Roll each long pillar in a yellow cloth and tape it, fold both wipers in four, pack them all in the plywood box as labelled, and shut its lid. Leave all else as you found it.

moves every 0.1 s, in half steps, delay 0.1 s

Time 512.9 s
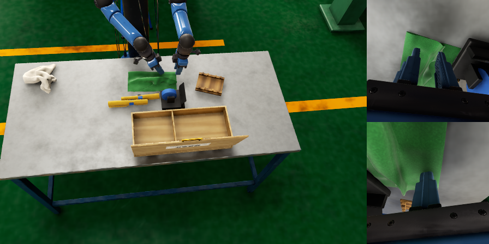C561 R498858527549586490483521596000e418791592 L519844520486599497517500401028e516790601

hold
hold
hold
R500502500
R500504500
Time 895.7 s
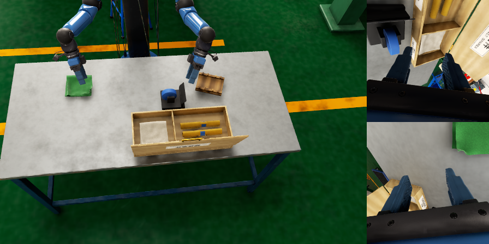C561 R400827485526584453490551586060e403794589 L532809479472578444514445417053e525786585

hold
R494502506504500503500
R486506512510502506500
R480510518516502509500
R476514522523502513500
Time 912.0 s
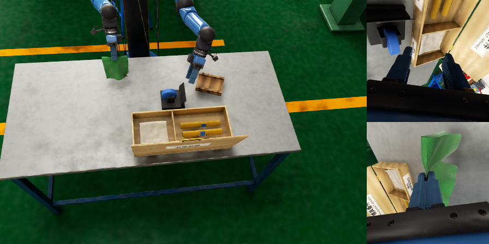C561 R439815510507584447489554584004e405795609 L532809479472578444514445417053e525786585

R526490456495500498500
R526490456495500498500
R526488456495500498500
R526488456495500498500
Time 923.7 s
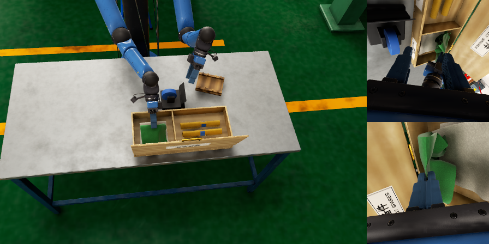C561 R491835427510565425492576564004e445803540 L532809480472578444514445417053e531820566

hold
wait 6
R498500505501500502500
R498502513503500501500
R498504517
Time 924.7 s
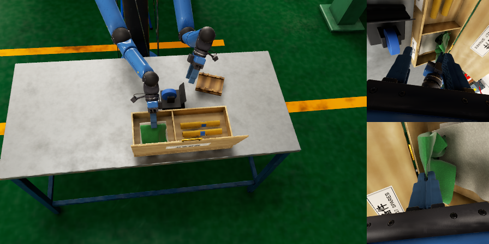C561 R491836427509565425492576565004e445804540 L532809479472578444514445417053e531820566

R498504522504500500500
R497506524505500502500
R498506522505500502500
R498508522504500500500
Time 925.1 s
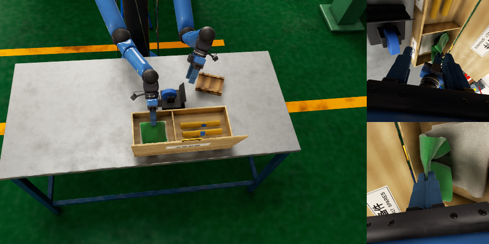C561 R490837432509568427491573567004e444807543 L532809480472578444514445417053e531820566

R498510522504500500500
R498510522505500502500
R498508522505500502500
R496510522507500501500
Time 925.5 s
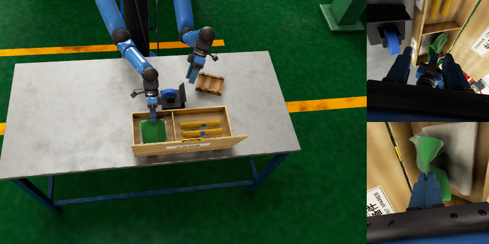C561 R490839437509571430491571570004e443810545 L532809479472578444514445417053e531820566

R497510520
R497510515504500500500
R498508513504500500500
hold
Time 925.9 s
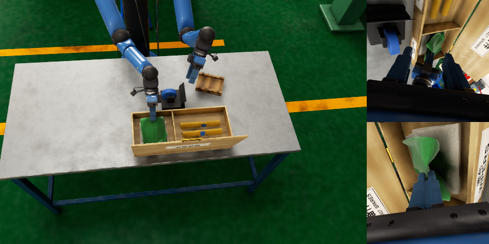C561 R489841441509573433491568573004e442812547 L532809480472578444514445417053e531820566

hold
hold
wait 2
R501502502
R500504504501500502500
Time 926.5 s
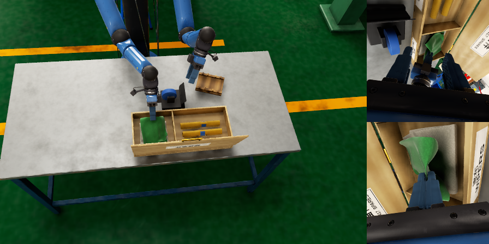C561 R489842441509574433491567573004e442812547 L532809480472578444514445417053e531820566

R498508505503500501500
R498510505
R498510505503500501500
R498510505504500500500
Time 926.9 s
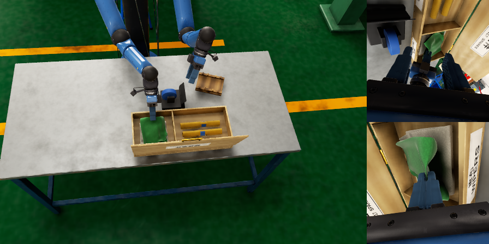C561 R489844442508575434491566574004e442813548 L532809480472578444514445417053e531820566

R500510504504500500500
R499512503
R501510502503500501500
R499510503504500500500
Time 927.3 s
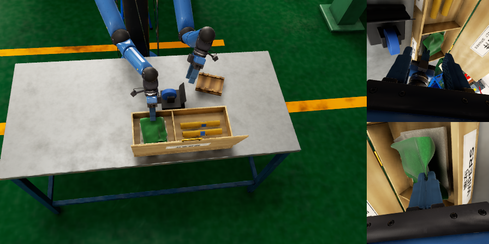C561 R489846443508577436491564576004e442813547 L532809480472578444514445417053e531820566

R499510503504500500500
R499512503504500500500
R501510502503500501500
R500508500503500501500
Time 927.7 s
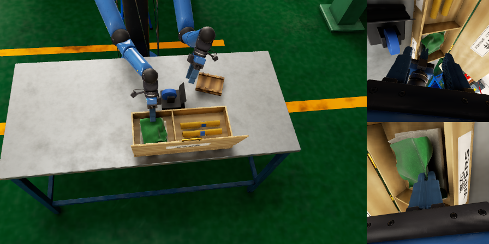C561 R489849443508579439490562578004e442812547 L532809480472578444514445417053e531820566

R500508500503500501500
hold
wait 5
R501500502
R500498504503502501500
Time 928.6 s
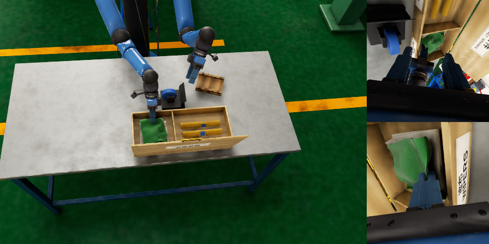C561 R489850443508579439490561579004e443812546 L532809480472578444514445417053e531820566

R501498506505504502500
R501496506509504500500
R502496508509506500500
R502494508510506501500
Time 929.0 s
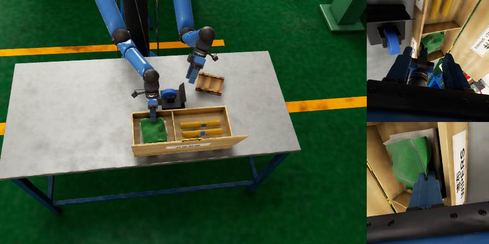C561 R489850444506582443492557582004e444810545 L532809480472578444514445417053e531820566

R502496508510506501500
R500496509509506500500
R500496509509506500500
R502494508510506501500
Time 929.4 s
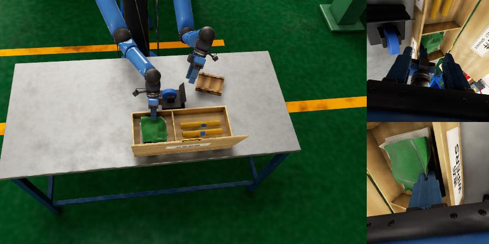C561 R489849446503586448496552585004e445807543 L532809479472578444514445417053e531820566

R501494506510506501500
R499496507509506500500
R499496507509506500500
R501496506509506500500
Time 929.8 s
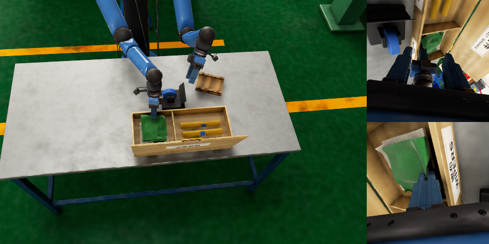C561 R490848448500589454500546589004e447803541 L532809479472578444514445417053e531820566

R502496504
hold
hold
hold
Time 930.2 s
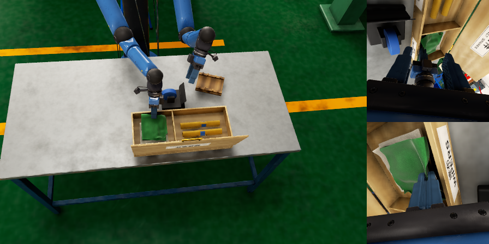C561 R490848448499590457502543590004e447802541 L532809480472578444514445417053e531820566

R498500501502500499500
R500502500
R501502497504500500500
R501504497505498502500
R501506497507498501500
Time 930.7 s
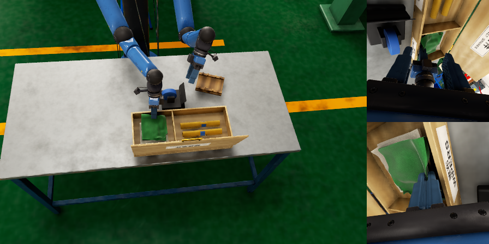C561 R490848448500591459501541591004e448800539 L532809480472578444514445417053e531820566

R501508497
R500504496504500500500
R499504498504498500500
R499502498504498498500
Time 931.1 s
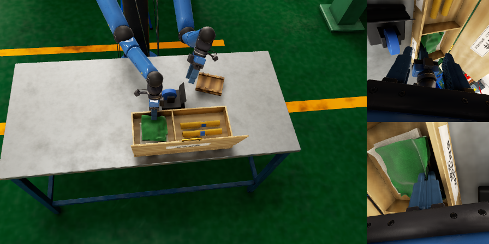C561 R490850447500593462500538593004e448796537 L532809480472578444514445417053e531820566

R500500500502500499500
hold
hold
hold
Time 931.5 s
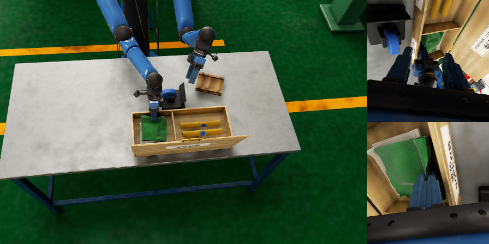C561 R490850447500593463500537593004e448795537 L532809480472578444514445417053e531820566

R501500497500500500510
R502498495500500500517
R501496493
R501494493500500500520
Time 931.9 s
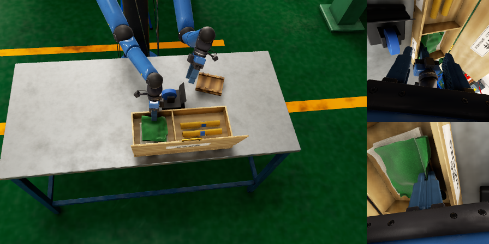C561 R490850446500593463500537593004e449794536 L532809480472578444514445417053e531820566

R500492496
R500490500
R499486503
R499480507
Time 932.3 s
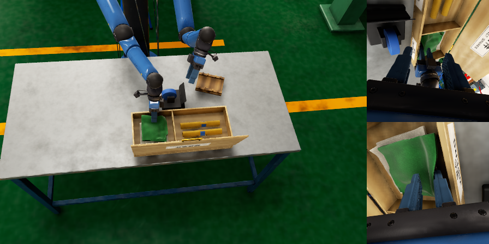C561 R490848445500593463500537593024e449793535 L532809479472578444514445417053e531820566

R499474510
R499468510497500499504
R499458510496500500500
R499450510496500500506
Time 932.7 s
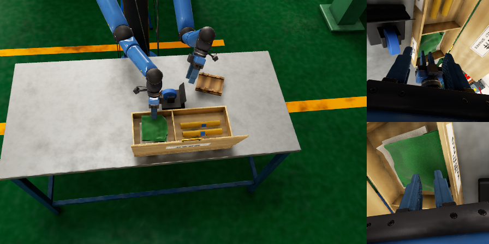C561 R490841447500592462500538592028e448797537 L532809479472578444514445417053e531820566

R499444510496500500500
R497448511496500500500
R498468508
hold
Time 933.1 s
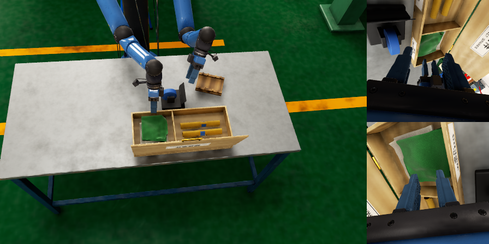C561 R490830449501591459500541591030e448799539 L532809480472578444514445417053e531820566

hold
hold
R482492505497498499503 L497490490496498497500
R464486513496496497507 L494478481493496495497
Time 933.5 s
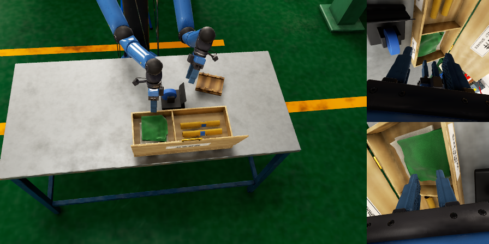C561 R488830450501591458500542591030e447800539 L532808479472577443514444418053e531820566

R442482518494494497500 L490464469489496492500
R428476523494492497511 L490458460485494490500
R423476526494490497500 L490456453483494489500
R423478526493490495504 L491458450482494487494
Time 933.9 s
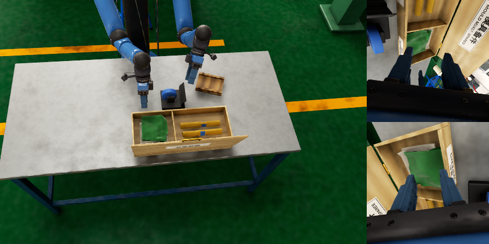C561 R474825454506589454496546589041e438811544 L530800470480573434513436425050e529816561

R421482527493492495500 L496458450482494487500
R421484527494492497505 L496462450483494489497
R422486528494490497500 L496466447481492490500
R422490528494490497500 L496468446481492490500
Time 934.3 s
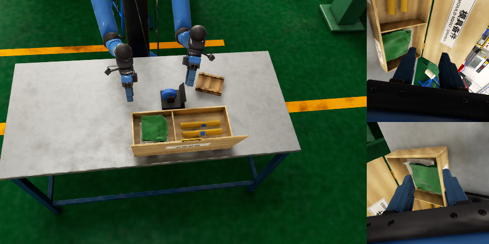C561 R457821460513585450491552585050e427820549 L530792459490565424510425435041e525812556

R420494529495494496500 L495470444484494491500
R421496531497496495504 L495472441484494491496
R423498530497496495500 L499476439483492493500
R423498530497496495500 L499476439483492493500
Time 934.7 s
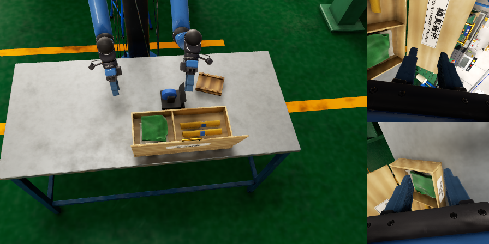C561 R439820467518583447490555583054e417827554 L529786445498555417508417445037e522808552

R422498533497498495500 L501476438483492493500
R422498533497498495504 L500478436481494494496
R422498533498496496500 L501480434481494494500
R421498534498496496500 L502482433484492495500
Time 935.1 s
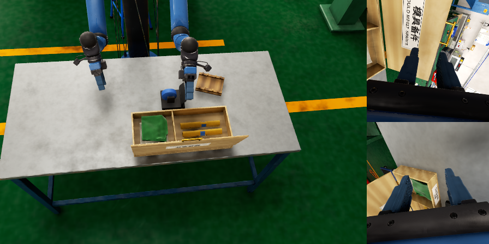C561 R422820474523581446490557581058e408831560 L529781431504544410506410456033e520803548

R422498536497496495500 L503482430484492495500
R425500534499498494500 L501486431483494493497
R440500528500498496500 L502490444485494494500
R457500521499498498503 L503494460489496497500
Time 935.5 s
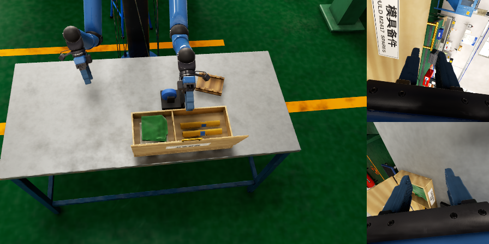C561 R406820481527579445490559580058e400833565 L529778417511533406504406467030e518794543

R478500510 L505496479
R495500503
L503500501
hold
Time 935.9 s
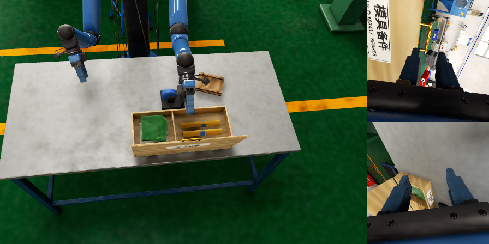C561 R404820482528579445490559580061e398834566 L530778414511531406504405469030e518793542

hold
hold
L501500502
L506500503500498500500 B500500498
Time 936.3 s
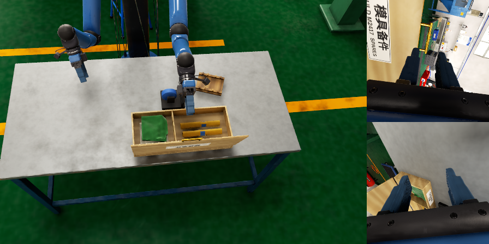C561 R404820482528579445490559580061e398834566 L530778414511531406504405469030e518793542

L514500504 B500500496
R498498501 L519498506500498500500 B500500495
L524498507500496500500 B499499493
L528500510500496500500 B499499491
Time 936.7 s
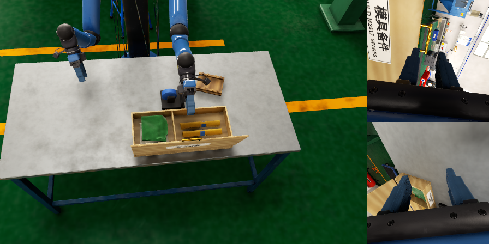C561 R401819483527579445491559580061e397834567 L530778414512531406504405469030e518793542

L532498512500496500500 B499500489
L539496513500496500500 B500500487
L548500513500494500500 B500499486
L552502515500494500500 B499499485
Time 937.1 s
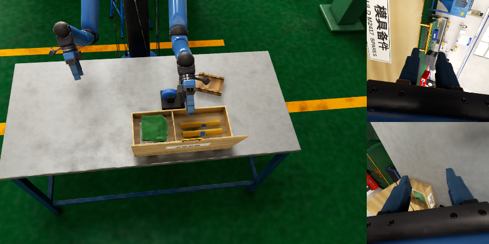C561 R395819486525579444494559580061e394834569 L530777414512531406504405469030e518795540

L552502517500492500500 B499499483
L556498520500492500500 B499499482
L561496520500492500500 B499499481
L566500521500492500500 B499499480
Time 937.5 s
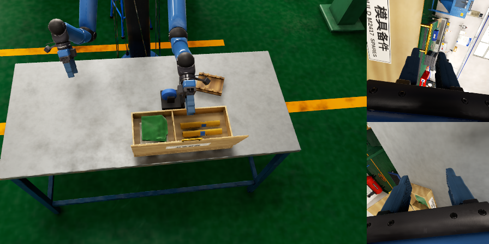C561 R386819490522579442499559581061e390834573 L530778414512531406504405469030e517797539

L569500522500492500500 B499499478
L570500521500490500500 B499499478
L571498523500490500500 B499499477
L572498524500490500500 B499499477
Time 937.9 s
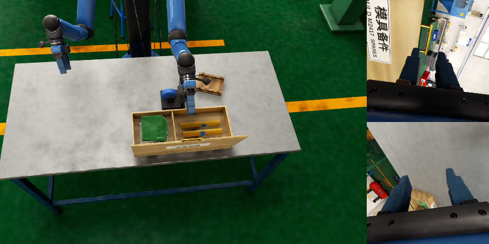C561 R376819495518579441504559581061e386834578 L530778414512531406504405469030e516800538

L574500524500490500500 B498499476
L577498524500490500500 B498499476
L577498524500490500500 B499499476
L577498524500490500500 B499499476
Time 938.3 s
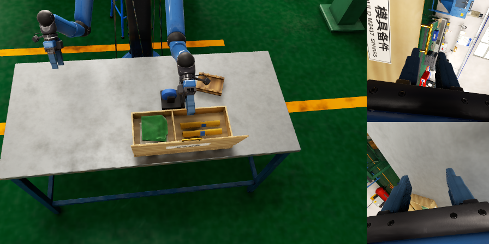C561 R366819502513579440510559580061e381834584 L530777414512531406504405469030e516802536

L574502524500490500500 B499499477
L574500524500490500500 B499499477
L571498523500492500500 B499499477
L569498522500492500500 B498499478
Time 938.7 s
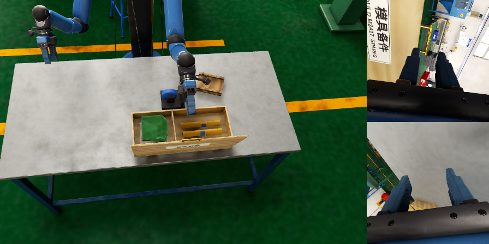C561 R356819509509579439516559579061e377834590 L530778414512531406504405469030e515804535

L567500523500490500500 B499499479
L564500522500492500500 B499499480
L560500518500492500500 B499499481
L557500517500492500500 B499499482
